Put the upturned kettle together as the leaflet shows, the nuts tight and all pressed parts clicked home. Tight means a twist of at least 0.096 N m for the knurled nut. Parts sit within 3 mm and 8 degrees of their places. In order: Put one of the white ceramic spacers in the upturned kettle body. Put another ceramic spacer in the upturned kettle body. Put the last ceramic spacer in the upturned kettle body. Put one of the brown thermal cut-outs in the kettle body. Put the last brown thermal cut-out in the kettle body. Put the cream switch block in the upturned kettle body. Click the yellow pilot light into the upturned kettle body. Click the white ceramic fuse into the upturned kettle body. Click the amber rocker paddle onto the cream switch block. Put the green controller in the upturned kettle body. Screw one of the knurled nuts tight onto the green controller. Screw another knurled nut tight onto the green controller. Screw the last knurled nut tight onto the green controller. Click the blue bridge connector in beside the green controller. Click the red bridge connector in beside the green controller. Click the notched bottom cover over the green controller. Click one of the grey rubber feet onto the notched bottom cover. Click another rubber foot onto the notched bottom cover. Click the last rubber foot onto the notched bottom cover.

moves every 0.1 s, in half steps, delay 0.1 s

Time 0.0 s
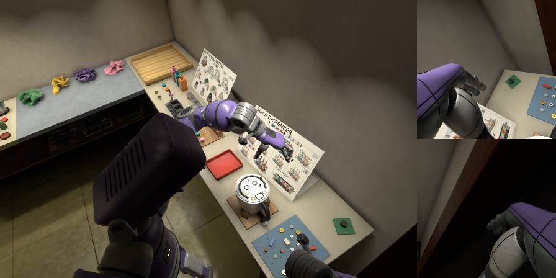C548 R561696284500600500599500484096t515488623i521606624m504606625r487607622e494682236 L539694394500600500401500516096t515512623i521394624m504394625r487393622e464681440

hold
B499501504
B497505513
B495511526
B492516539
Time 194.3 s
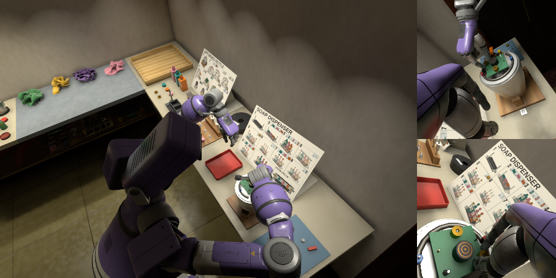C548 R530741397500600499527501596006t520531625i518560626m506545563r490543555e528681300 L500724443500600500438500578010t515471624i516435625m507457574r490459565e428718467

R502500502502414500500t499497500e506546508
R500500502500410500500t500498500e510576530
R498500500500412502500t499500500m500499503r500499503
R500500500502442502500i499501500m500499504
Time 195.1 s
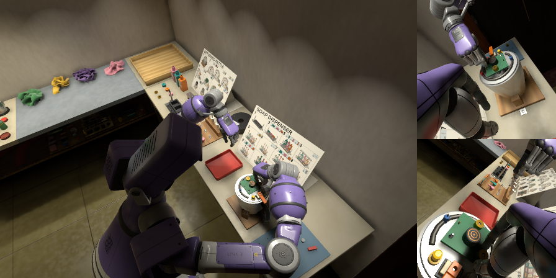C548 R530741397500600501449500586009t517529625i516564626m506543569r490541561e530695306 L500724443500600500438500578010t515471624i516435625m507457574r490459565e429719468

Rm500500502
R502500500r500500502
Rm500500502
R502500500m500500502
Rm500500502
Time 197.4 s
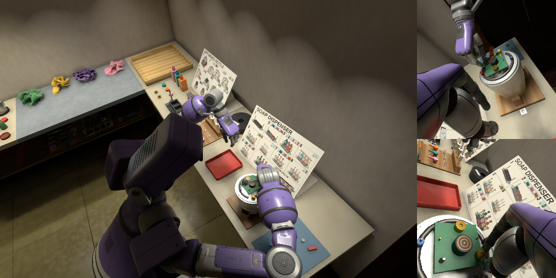C548 R531741397500600500515500599000t510535623i516558625m507544565r490541558e529690298 L500724443500600500438500578010t515471624i516435625m507457574r490459565e429719467

hold
R494498502500506500500t513525490i504477490m500501499r500501499
hold
hold
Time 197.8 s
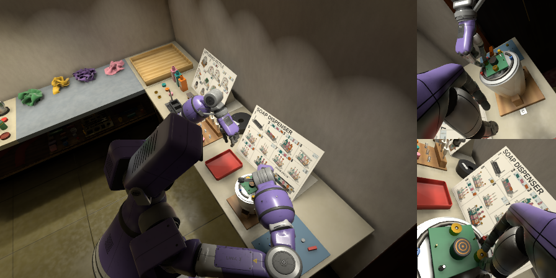C548 R531741397500600501527499596001t510535623i517557625m507544563r490542556e529689298 L500724443500600500438500578010t515471624i516435625m507457574r490459565e429719467

Rt514526489
R494498502498510502500
R492498502498528502500e502490510
R492498502500532500500t515526489i502477489e502490512
Re500492508
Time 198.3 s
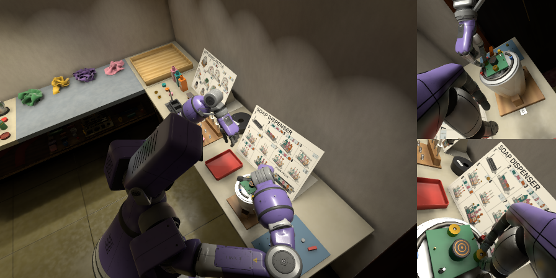C548 R532741397500600500536500593000t510536623i518557625m507545563r490543556e529689299 L500724443500600500438500578010t515471624i516435625m507457574r490459565e429719467

Rt518526489
hold
Rt506521491i504478489
Rt505517493i503480491m500500501
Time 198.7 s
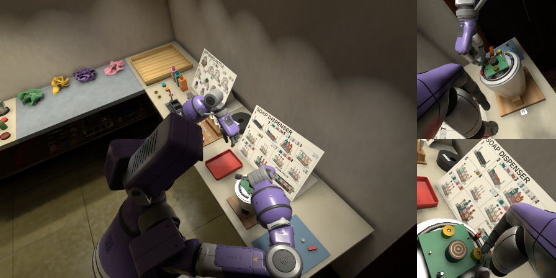C548 R533740396501600501544499590000t512541622i517554624m507545563r490543556e529687299 L501724443500600500438500579010t515471624i516435625m507457574r490459565e429718467

Rt504506498i501492497m500498503r500499504
Rt503482505i499507500m500500506r500500507
Rt503477506i498512501m500499508r500500507
Rt505475507i498510502m500500505r500499505
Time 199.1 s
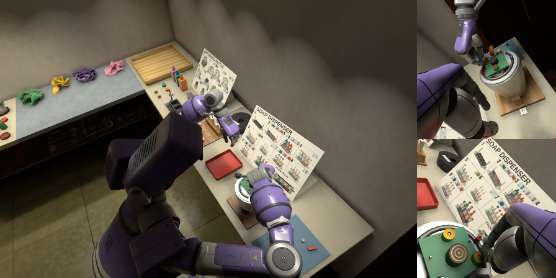C548 R532740397501600501544499590000t511550618i517555624m507544566r490542560e529687300 L500724443500600500438500578010t515471624i516435625m507457574r490459565e428718467

Rt507474506i498506501r500498504
R490508498498500502500t510475505m500500502
Rt510480504
R500492500t502498501m499500502
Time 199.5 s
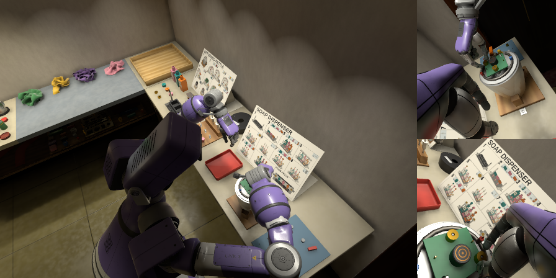C548 R531740397500600500543500590014t515524624i515565625m507543571r490540566e529687300 L500724443500600500438500578010t515471624i516435625m507457574r490459565e428718467

R500470498t498508499m499500502
R502462482t496510499
R508466452500498500500t498507499m500500501
R515480422
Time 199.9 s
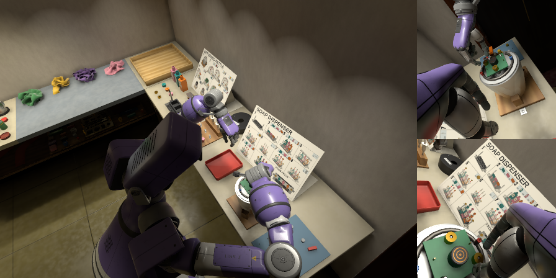C548 R531736396500600500543500590014t516525625i515565625m506543574r490540566e528686298 L500724443500600500438500578010t515471624i516435625m507457574r490459565e428718467

R517488402500498500500
R517502396498496500500
R517516396
R517534400498498502500
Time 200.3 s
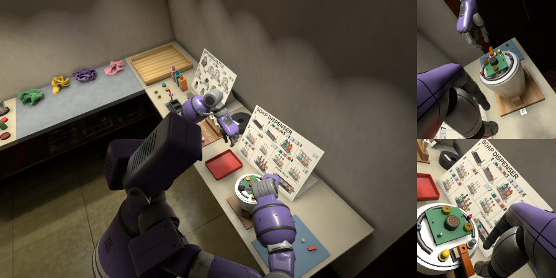C548 R534733377501600500542499591011t515528624i515565625m506543574r490540566e522687279 L500724443500600499438500578010t515471624i516435625m507457574r490459565e428718467

R517552408500498502500
R517566412
R515572416500498500500
R513572420
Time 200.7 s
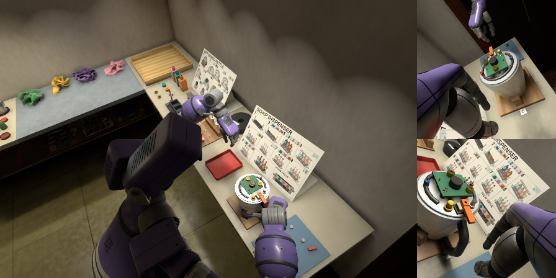C548 R538743357500600500540500591011t515528624i515565625m506543574r490540566e511692262 L500724443500600499438500578010t515471624i516435625m507457574r490459565e428718467

R513574420498498500500
R515572420
R515574418500498500500
R515572418500496500500
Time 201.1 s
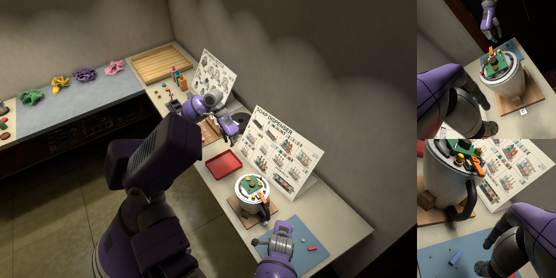C548 R540758341500600500539500592011t515528624i515565625m506543574r490540566e501694252 L500724443500600500438500578010t515471624i516435625m507457574r490459565e428718467

R513572418
R513568422500498500500
R511558434500498500500
R510542454
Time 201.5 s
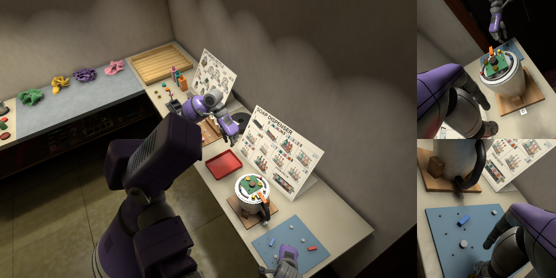C548 R543773324500600500537500593011t515528624i515565625m506543574r490540566e495695247 L500724443500600500438500578010t515471624i516435625m507457574r490459565e428718467

R504520480
hold
hold
hold
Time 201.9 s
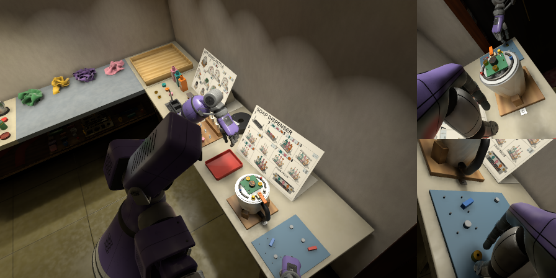C548 R544778318500600500537500593011t515528624i515565625m506543574r490540566e494695247 L500724443500600500438500578010t515471624i516435625m507457574r490459565e428718467

hold
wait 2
R498498500
hold
R500500500
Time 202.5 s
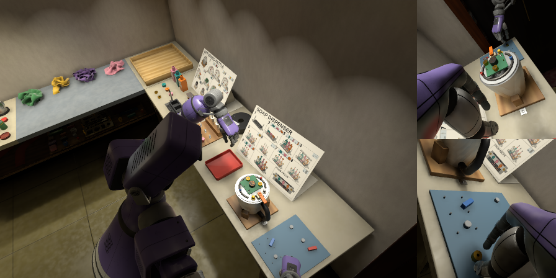C548 R544778318500600500537500593011t515528624i515565625m506543574r490540566e494695247 L500724443500600500438500578010t515471624i516435625m507457574r490459565e428718467

hold
R502506504t500499500i500501500
R506516510
R508524512
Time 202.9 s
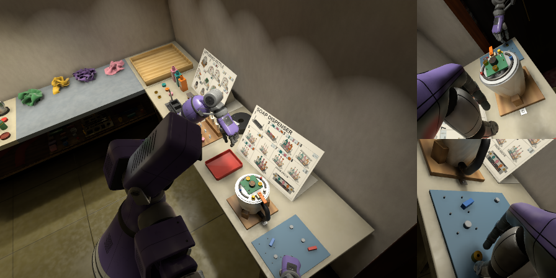C548 R545779319500600500537500593012t515528624i515566625m506543574r490540566e494695247 L500724443500600500438500578010t515471624i516435625m507457574r490459565e428718467

R508526510
R504524508
R502520502
R500516500
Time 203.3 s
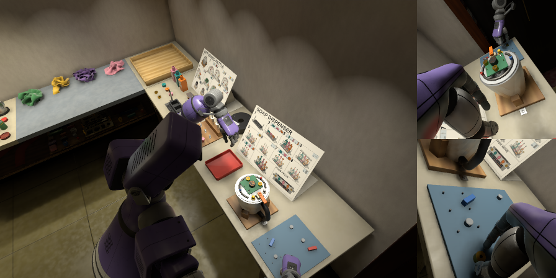C548 R546784321500600500537500593012t515527624i515566625m506543574r490540566e498697250 L500724443500600500438500578010t515471624i516435625m507457574r490459565e428718467

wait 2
R500500500
hold
Rt500505500i500496500
hold
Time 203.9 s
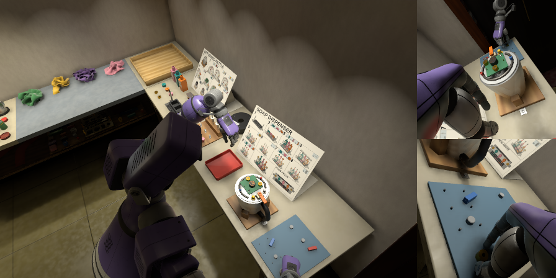C548 R546786321500600500537500593012t515527624i515566625m506543574r490540566e498698250 L500724443500600500438500578010t515471624i516435625m507457574r490459565e428718467

Rt499505500i500495500
Rt500505500i501495500
Ri501495500
Rt500503499i500497499
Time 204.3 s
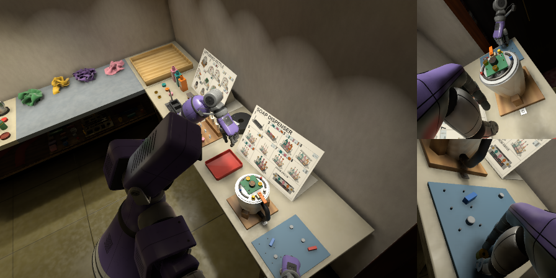C548 R546786321500600500537500593005t515532625i516562626m506543574r490540566e498698250 L500724443500600500438500578010t515471624i516435625m507457574r490459565e428718467

Rt501507497i501493497m500500497r500500498
Rt501510496i501490496r500500497
R498490504500496500500t501510497i501491497m500500497
R496472510500488500500m500500497r500500497
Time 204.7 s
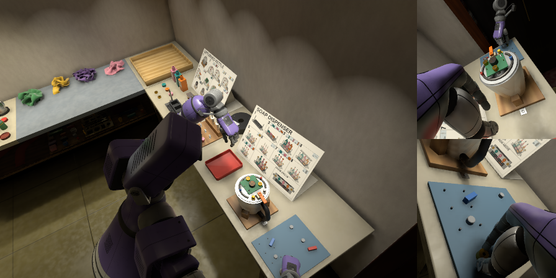C548 R546786321500600500537500593004t515533624i516560625m506544572r490540564e498698250 L500724443500600500438500578010t515471624i516435625m507457574r490459565e428718467

R490452526500476500500m500500497r500500497
R482436550500462500500m500500497
R473428568500452500500m500500497r500500497
R471420578500446500500
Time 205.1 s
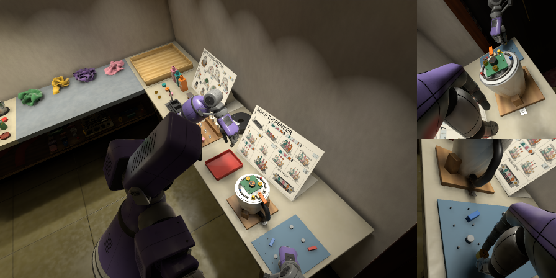C548 R543775328500600500517500599004t515533624i516560625m506544569r490540561e499697250 L500724443500600500438500578010t515471624i516435625m507457574r490459565e428718467

R469420580500448502500t502510498m500500497r500501497
R469420580500448502500
R469420578500448500500m500500497r500501498e554490554
R469420578500448500500e553484558
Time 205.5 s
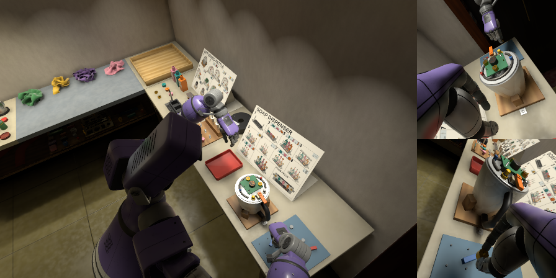C548 R536758344500600500479500598004t515533624i516561625m506544565r490541557e507697257 L500724443500600500438500578010t515471624i516435625m507457574r490459565e428718467

R469420578500448500500e557484573
R469422580500448502500m500501499r500501499e557484583
R467430586500448502500e555482590
R465448592500450500500
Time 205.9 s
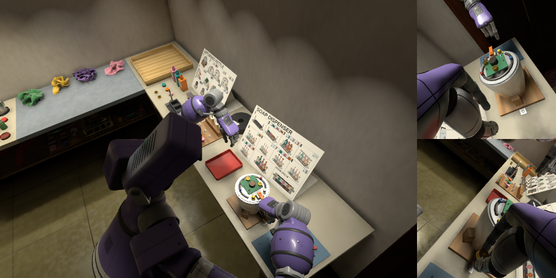C548 R530742360500600500444500583004t515533624i516561625m506544563r490542556e518693272 L500724443500600500438500578010t515471624i516435625m507457574r490459565e428718467

R459470600500448500500
R459490606500448500500
R461502596500448500500e527500624
R467504580500450500500e515498614
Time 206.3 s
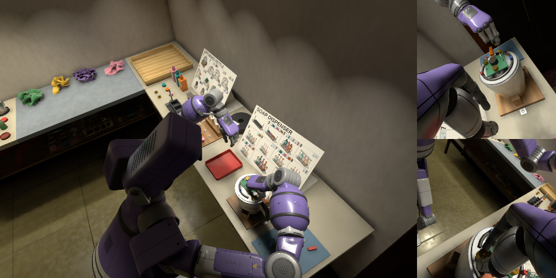C548 R522737381500600500418500557004t515533624i516561625m506545563r490542556e528692296 L500724443500600500438500578010t515471624i516435625m507457574r490459565e428718467

R480502554500460500500
R490502524
hold
hold
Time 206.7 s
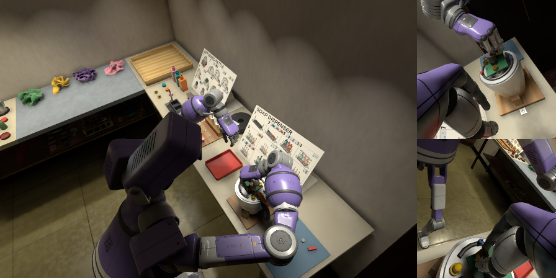C548 R518737391500600500407500536004t515533624i516561625m506545563r490542556e530692313 L500724443500600500438500578010t515471624i516435625m507457574r490459565e428718467

hold
hold
R502502500t503512496i502489497
R502506498t503518493i503483494
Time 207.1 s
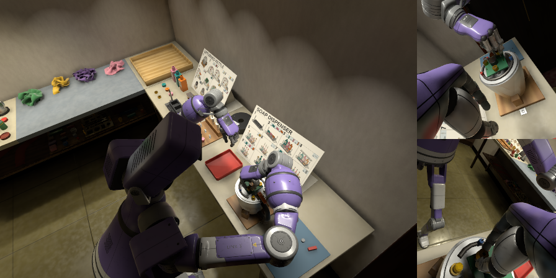C548 R518737390500600500407500537004t515533624i516561625m506545563r490542556e530692313 L500724443500600500438500578010t515471624i516435625m507457574r490459565e428718467

R502510498500498500500t503519493i503482494
R500510498i503480493r500501500
R500510500
R500510500
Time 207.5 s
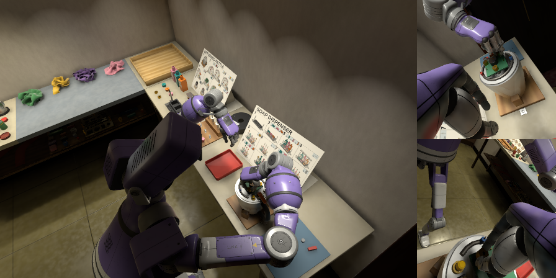C548 R518739390500600500407500536003t516535624i515561625m506545563r490543556e530693313 L500724443500600500438500578010t515471624i516435625m507457574r490459565e428718467

R500508500
R500506500
hold
hold
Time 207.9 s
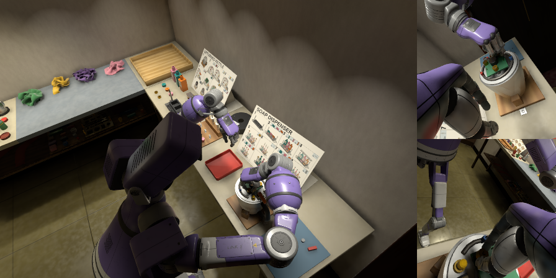C548 R518740390500600500407500536005t515533624i516562626m506545563r490543556e530694313 L500724443500600500438500578010t515471624i516435625m507457574r490459565e428718467

Rt501510497i502490497
Rt500501500i500499500
Rt500499500i500501500
Rt500499500i499502500
Rt500498500
Ri500502500
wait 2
Rt500499500m500501503r500498504
Rm500500505r500499505
R500498500500492500500t500499500m500497506r500499505
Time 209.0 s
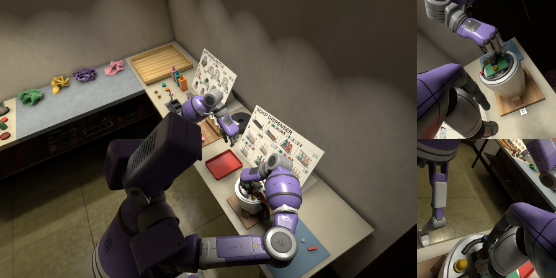C548 R518740390500600500407500536009t515531624i515565626m506545564r490543557e530694313 L500724443500600500438500578010t515471624i516435625m507457574r490459565e428718467

R498496500500476500500t500499500m500499506r500499505
R502496496500472500500m500501504r500499505
R508498484500482500500m500501504r500499504
R514500490
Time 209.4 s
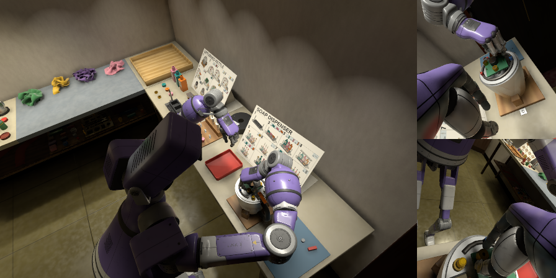C548 R518740390500600500403500524009t515530624i515565626m507544571r490541564e530694316 L500724443500600500438500578010t515471624i516435625m507457574r490459565e428718467

R516500516i500498499e500494522
R502500534i500496499m500500501e498492532
R480500530i500493498
R468500504
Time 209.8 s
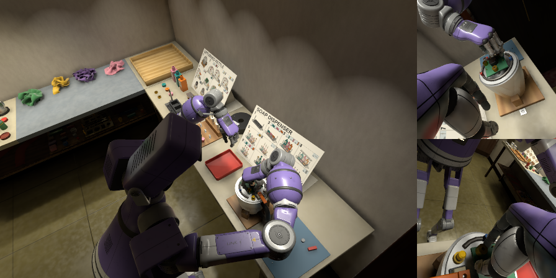C548 R520740391500600500402500521010t515530624i515567626m507544573r490541566e530693319 L500724443500600500438500578010t515471624i516435625m507457574r490459565e428718467

R474500474i500499500
R496500464i500501501
R520500470
R532500496t504505499
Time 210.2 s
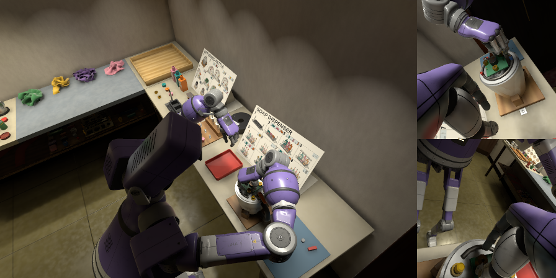C548 R516740389501600500402501521013t512526625i515564625m507544574r490541566e530693316 L500724443500600500438500578010t515471624i516435625m507457574r490459565e428718467

R526500526t501502500
R504500538
R480500530t499500500i500494498e500494524
R470500504e500492492
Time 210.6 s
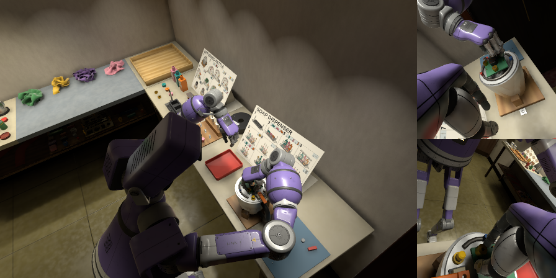C548 R520740392500600500402500521010t516530624i515567626m507544574r490541566e529694319 L500724443500600500438500578010t515471624i516435625m507457574r490459565e428718467

R474500472i500499500
R496498462
R520502470
R532500496t505505500
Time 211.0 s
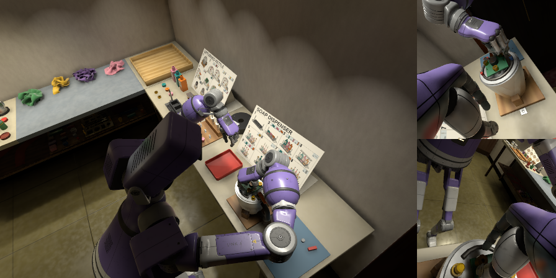C548 R516740389501600500402501522013t511526625i515564626m507544574r490541566e530693315 L500724443500600500438500578010t515471624i516435625m507457574r490459565e428718467

R526500528t502501500i500501500
R504500540
R482502530t499500500i499495499
R470502502
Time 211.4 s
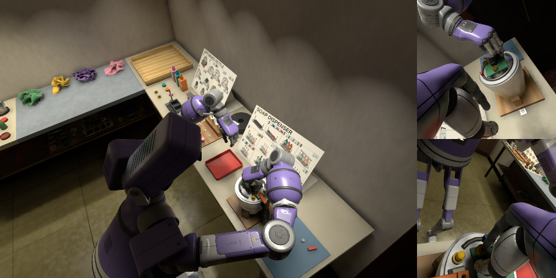C548 R520739392500600500402500521010t516530624i515567626m507544574r490541566e530694319 L500724443500600500438500578010t515471624i516435625m507457574r490459565e428718467

R472500472t499500500e502494466
R496498462
R522500470
R532500496t504506499
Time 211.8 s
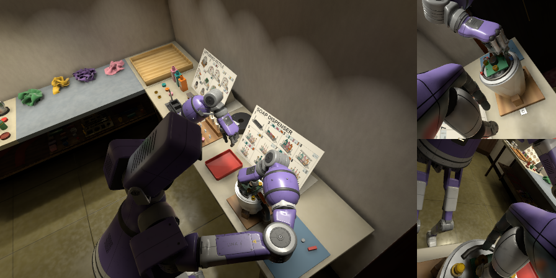C548 R516740389501600500402501522013t512525625i515564626m507544574r490541566e530693315 L500724443500600500438500578010t515471624i516435625m507457574r490459565e428718467

R524500528t501502500
R504500540i500498499
R482502532t500499500
R470502502
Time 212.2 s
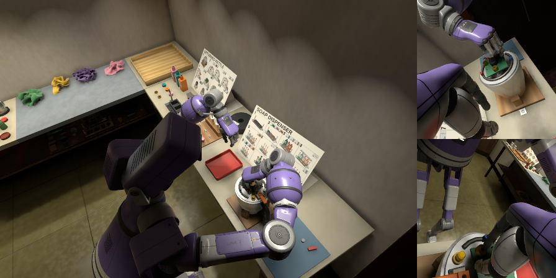C548 R520740392500600500402500521010t515530625i515566626m507544574r490541566e530693319 L500724443500600500438500578010t515471624i516435625m507457574r490459565e428718467

R474500472
R496498462e502494462
R520500472t504504499
R532500498t503505499
